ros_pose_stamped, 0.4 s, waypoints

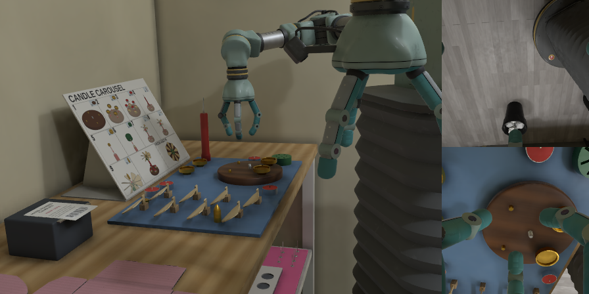R 352 -531 121, -1 2 -100, -70 71 2, 55, tips 0 -35 146, 31 18 147, -30 18 146. L 348 289 255, 0 0 -100, 0 -100 0, 142, tips 0 82 147, 71 -41 147, -71 -41 147. Base. Camera 590 781 389, -13 -96 -23, -99 15 -4
right_pose: {position: {x: 0.3517, y: -0.5312, z: 0.1206}, orientation: {x: 0.381, y: -0.924, z: -0.010, w: 0.001}}
right_gripper: {position: 0.0549}
right_thumb: {thumb_x: 0.0000, thumb_y: -0.0352, thumb_z: 0.1463}
right_index: {index_x: 0.0311, index_y: 0.0180, index_z: 0.1468}
right_middle: {middle_x: -0.0303, middle_y: 0.0180, middle_z: 0.1464}
left_pose: {position: {x: 0.3478, y: 0.2887, z: 0.2550}, orientation: {x: 1.000, y: 0.000, z: -0.001, w: 0.000}}
left_gripper: {position: 0.1421}
left_thumb: {thumb_x: 0.0000, thumb_y: 0.0820, thumb_z: 0.1466}
left_index: {index_x: 0.0711, index_y: -0.0411, index_z: 0.1465}
left_middle: {middle_x: -0.0711, middle_y: -0.0411, middle_z: 0.1465}
base: {forward: 0.0000, left: 0.0000, turn_left: 0.000}

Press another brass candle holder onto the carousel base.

right_pose: {position: {x: 0.4457, y: -0.5932, z: 0.1304}, orientation: {x: 0.543, y: -0.839, z: -0.001, w: 0.000}}
right_gripper: {position: 0.0552}
right_thumb: {thumb_x: 0.0000, thumb_y: -0.0349, thumb_z: 0.1464}
right_index: {index_x: 0.0314, index_y: 0.0183, index_z: 0.1464}
right_middle: {middle_x: -0.0312, middle_y: 0.0179, middle_z: 0.1466}
left_pose: {position: {x: 0.3481, y: 0.2885, z: 0.2548}, orientation: {x: 1.000, y: 0.000, z: -0.001, w: 0.001}}
base: {forward: 0.0003, left: 0.0005, turn_left: 0.001}
